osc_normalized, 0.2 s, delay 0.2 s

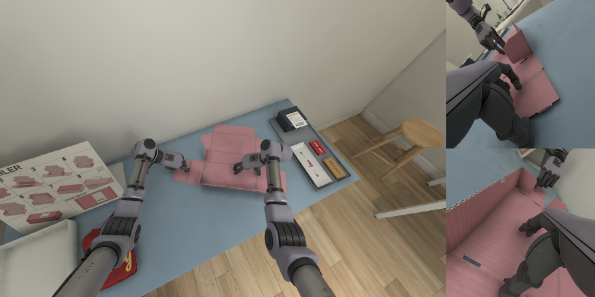R 550 -67 16, -4 2 -100, -2 100 2, 96, tips 15 -12 123, 26 105 125, 5 104 125, -11 40 66, -27 38 60. L 524 268 3, 9 -15 -98, -4 99 -16, 32, tips 15 -14 109, 24 -78 110, 5 -43 74, -11 -40 66, -27 -38 59. Base. Camera 227 9 795, 49 7 -87, 14 -99 0

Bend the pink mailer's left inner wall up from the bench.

[0.000, 0.000, 0.000, 0.000, 0.000, 0.000, -1.00, 0.000, 0.000, 0.000, 0.000, 0.000, 0.000, 0.000, 0.006, 0.001, 0.000, 0.000, 0.000, 0.000, 0.000, 0.000, 0.000, 0.001, 0.040, -0.058, -0.007, -0.008, 0.37, 0.006, -0.002, 0.001, 0.000, 0.000, 0.000, 0.000, 0.000, 0.000, 0.000, 0.000, 0.000, 0.000, 0.000, 0.000, 0.000, 0.000, 0.000]
